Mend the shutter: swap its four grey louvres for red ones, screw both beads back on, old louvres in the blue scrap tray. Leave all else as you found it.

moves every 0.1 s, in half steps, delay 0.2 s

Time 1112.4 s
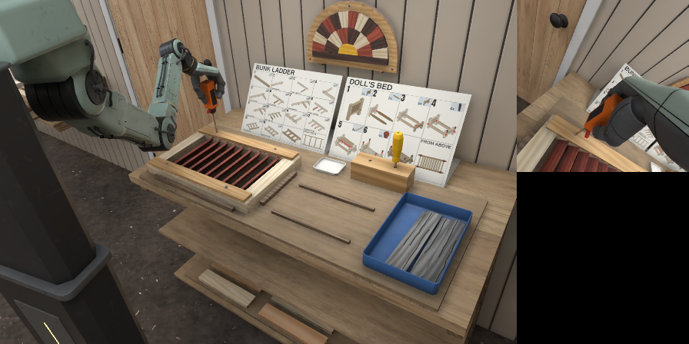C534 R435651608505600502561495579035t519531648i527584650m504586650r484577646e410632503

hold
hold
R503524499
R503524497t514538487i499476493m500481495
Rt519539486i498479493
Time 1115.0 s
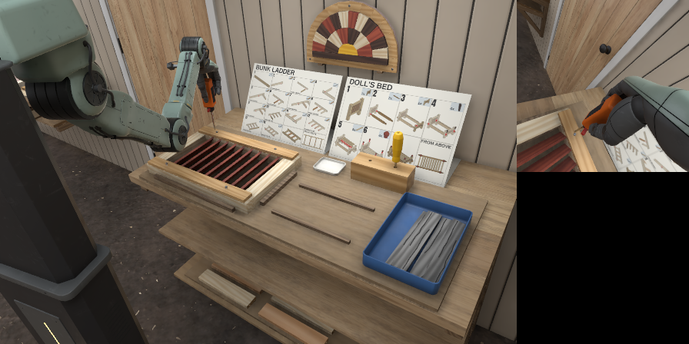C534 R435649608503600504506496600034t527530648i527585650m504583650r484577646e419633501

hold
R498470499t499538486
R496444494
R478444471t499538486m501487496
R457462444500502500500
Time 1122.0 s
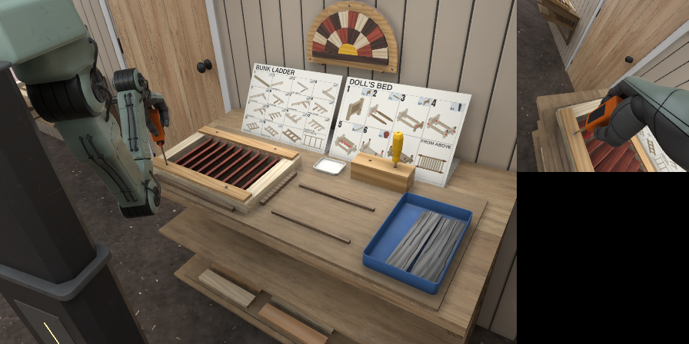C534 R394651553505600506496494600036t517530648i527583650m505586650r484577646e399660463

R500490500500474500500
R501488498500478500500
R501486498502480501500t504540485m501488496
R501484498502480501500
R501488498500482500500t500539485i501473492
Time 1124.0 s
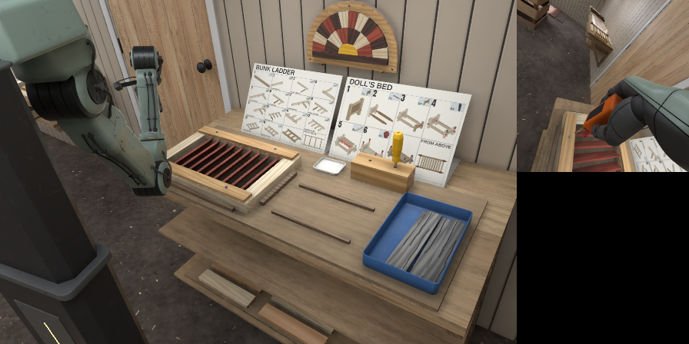C534 R394638553502600506456495590035t521531648i528585651m504585650r484577646e406654477

R500494500t501538486m501484494
R500482500e500484500
R500466500e501468498
R501454498e499458502
R501446498e501454509
R500448500e501454507
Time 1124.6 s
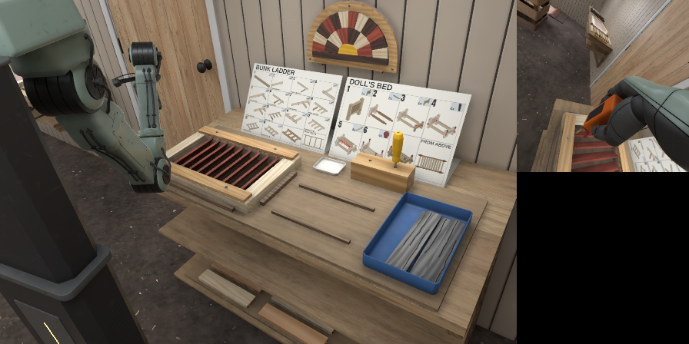C534 R394634553502600506456495590036t520530648i528584651m505585650r484577646e406650477

R500456500e499458502
R501458498e500460500
R501458498e500458500
R501462498e499460497
R500474500e498468490
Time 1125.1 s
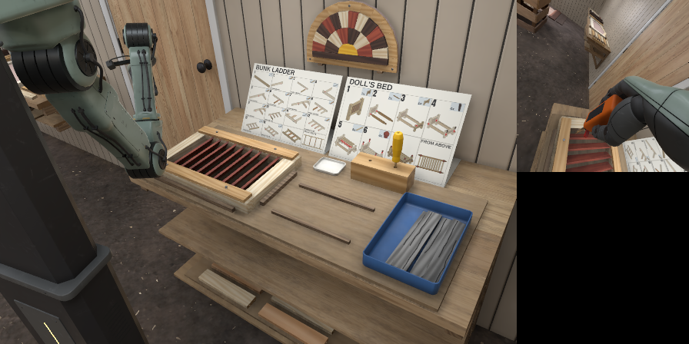C534 R394621553502600506456495590036t520530648i528584651m505585650r484577646e407638478

R500488500
hold
hold
hold
hold
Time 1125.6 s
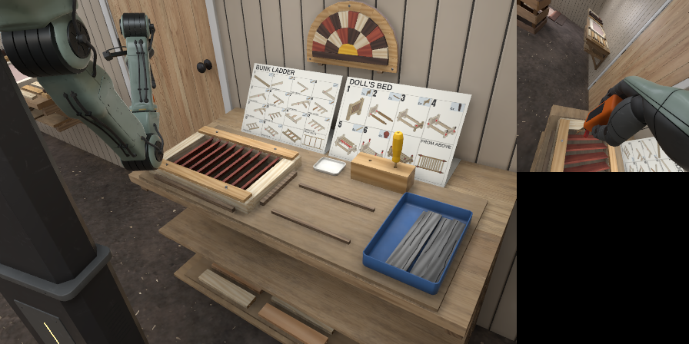C534 R394616553502600506456495590036t520530648i528584651m505585650r484577646e406631476

R528502481504516500500
R557506464509534499500
R575508452509546499500
R586506448505550498500
R588508448503552499500
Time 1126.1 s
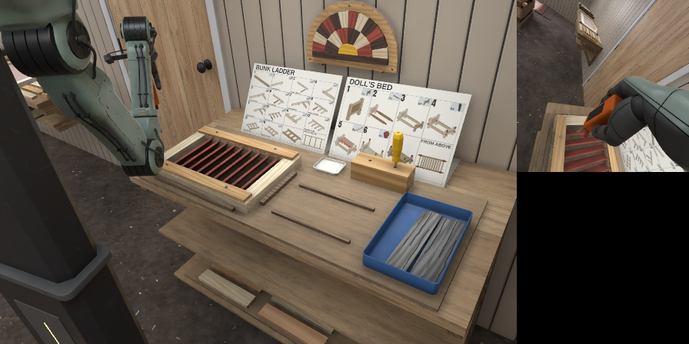C534 R400617549503600509467492594036t520530648i529584651m505585650r484577646e407634471

R589510451502552501500
R590510454500552500500
R590510454498552499500
R587512450496552500500
R582514451496548500500
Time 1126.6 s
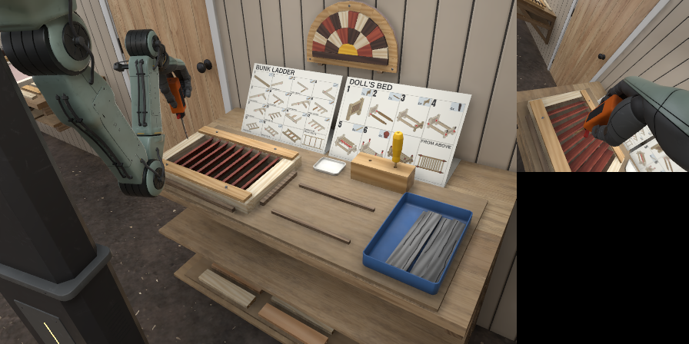C534 R424620536507599510516489598036t520530648i529584651m505585650r484577646e409640456

R565522456493536501500
R545528461493524501500
R531534463494516499500
R522536464496510500500
R517536461497508501500
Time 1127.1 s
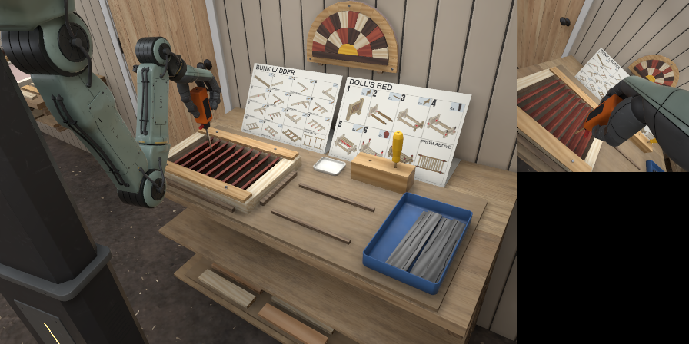C534 R444626523507600503551494586036t520530648i529584651m505585650r484577646e410642448

R517536461497506501500
R518540464498506499500
R517544466501506498500
R516542468503506499500
R515536471502506501500
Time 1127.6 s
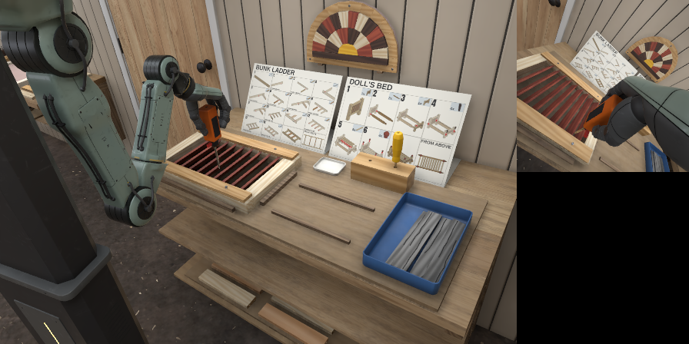C534 R450637513507600500558496581036t520530648i529584651m505585650r484577646e405644434

R509520484
R502504494
R500498500
hold
hold
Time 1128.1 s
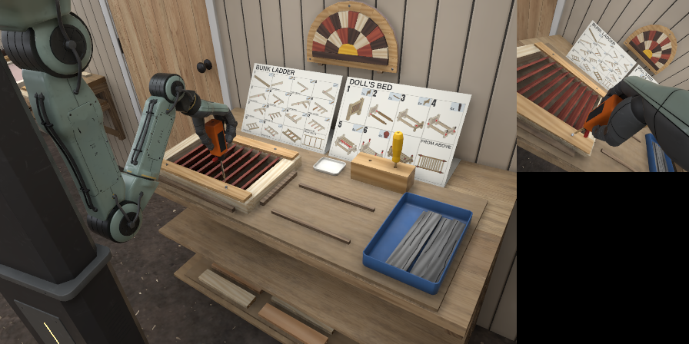C534 R453645507506600501561495579036t520530648i529584651m505585650r484577646e400644424

R498504499
R501510498
R501514498
R500514500
R498514499
